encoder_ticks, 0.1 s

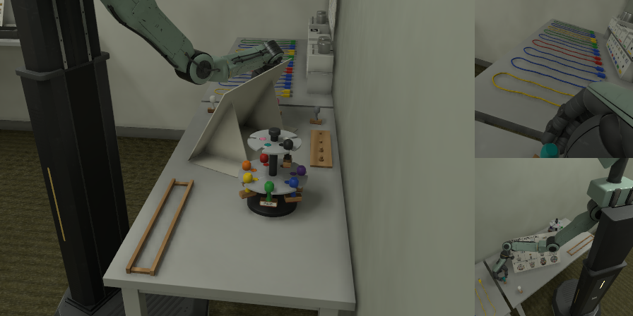R joints -73 36 57 36 -72 -33, 135 672 64, -32 -10 -94, -29 96 0, 17, tips 19 38 148, 31 73 150, 8 74 149, -13 49 77. Torso joints 688. Base. Camera 1007 -879 728, -46 75 -47, 86 52 0
1223,2453,2701,2461,1226,1677,17,19,38,148,31,73,150,8,74,149,-13,49,77,688,0,0,2048

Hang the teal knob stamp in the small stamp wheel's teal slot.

1223,2453,2706,2460,1222,1680,2,20,48,146,30,68,148,7,70,148,-13,49,74,688,0,0,2048
